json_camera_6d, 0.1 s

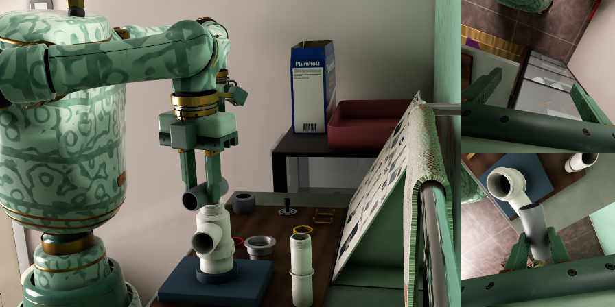R -42 58 943, 6 96 26, 83 9 -54, 31. L -32 -64 1628, 6 96 26, 14 -26 95, 110. Base. Camera 514, -6 -96 -26
{"right": {"position": [-0.042, 0.058, 0.943], "rotation": [0.549, -0.254, 0.797, 0.834, 0.094, -0.544], "gripper": 0.031}, "left": {"position": [-0.032, -0.064, 1.628], "rotation": [-0.989, 0.025, 0.147, 0.136, -0.265, 0.955], "gripper": 0.110}, "base": [0.000, 0.000, 0.000]}

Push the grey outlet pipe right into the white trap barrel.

{"right": {"position": [-0.054, 0.105, 0.933], "rotation": [0.323, -0.269, 0.908, 0.945, 0.028, -0.327], "gripper": 0.021}, "left": {"position": [-0.032, -0.064, 1.628], "rotation": [-0.989, 0.024, 0.147, 0.136, -0.267, 0.954], "gripper": 0.110}, "base": [0.000, 0.000, 0.000]}
